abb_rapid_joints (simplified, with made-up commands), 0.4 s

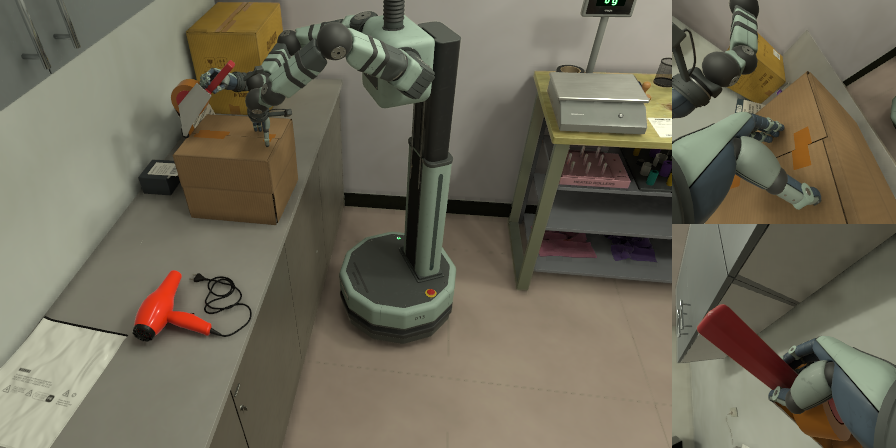R joints 77 35 82 92 -40 18 -50, 641 -13 1228, 44 90 -1, 73 -36 58, 14, tips 4 22 103, 19 48 103, 6 50 104, -9 53 103. L joints 129 12 18 90 -23 -38 -76, 508 58 1063, 0 -3 -100, 4 100 -3, 81, tips 13 9 102, 18 -89 104, 4 -90 105, -11 -90 102. Torso joints 823. Base. Camera 653 1514 1895, -19 -74 -64, -96 28 -4
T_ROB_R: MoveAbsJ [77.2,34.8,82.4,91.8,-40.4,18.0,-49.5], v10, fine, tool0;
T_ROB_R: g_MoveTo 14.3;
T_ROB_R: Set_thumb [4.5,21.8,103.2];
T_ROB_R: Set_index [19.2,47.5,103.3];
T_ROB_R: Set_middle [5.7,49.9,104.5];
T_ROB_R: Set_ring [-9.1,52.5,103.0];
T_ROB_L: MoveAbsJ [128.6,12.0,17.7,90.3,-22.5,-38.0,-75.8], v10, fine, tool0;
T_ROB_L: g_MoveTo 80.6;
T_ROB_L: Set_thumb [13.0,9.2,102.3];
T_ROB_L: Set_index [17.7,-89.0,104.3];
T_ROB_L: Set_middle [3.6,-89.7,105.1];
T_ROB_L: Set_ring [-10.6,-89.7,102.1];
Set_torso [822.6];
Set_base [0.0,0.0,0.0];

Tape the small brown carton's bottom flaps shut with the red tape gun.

T_ROB_R: MoveAbsJ [75.9,35.5,83.0,99.2,-41.7,22.7,-54.0], v80, fine, tool0;
T_ROB_R: g_MoveTo 0.2;
T_ROB_R: Set_thumb [20.4,67.9,74.1];
T_ROB_R: Set_index [16.5,29.1,93.1];
T_ROB_R: Set_middle [3.8,32.8,95.0];
T_ROB_R: Set_ring [-8.6,40.5,97.3];
T_ROB_L: MoveAbsJ [127.5,12.3,17.6,89.9,-22.8,-37.9,-76.2], v20, fine, tool0;
T_ROB_L: Set_thumb [11.8,5.4,103.2];
T_ROB_L: Set_index [17.9,-89.0,104.3];
T_ROB_L: Set_middle [3.5,-89.4,105.9];
T_ROB_L: Set_ring [-10.7,-89.8,102.1];
Set_torso [821.6];
Set_base [-0.1,-0.2,0.0];
